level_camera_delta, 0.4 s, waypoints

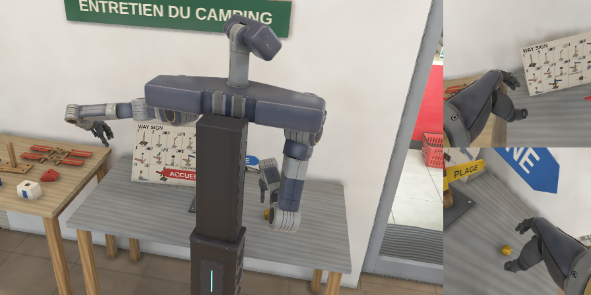R 218 1051 1507, 0 100 -1, 19 0 98, 80, tips 15 -1 125, 24 94 125, 7 94 126, -10 40 66, -22 39 60. L -494 899 1685, 42 91 2, 4 0 -100, 56, tips 15 -12 125, 24 -82 125, 6 -83 125, -10 -40 66, -21 -40 59. Base. Camera 1938, 1 48 88, 100 -3 0

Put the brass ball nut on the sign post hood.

R532554511501501500499t500500500i500500500m500500500r500500500l500500500 L500500500500500500501t500500500i500499500m500500500r500500500l500500500 B500500500
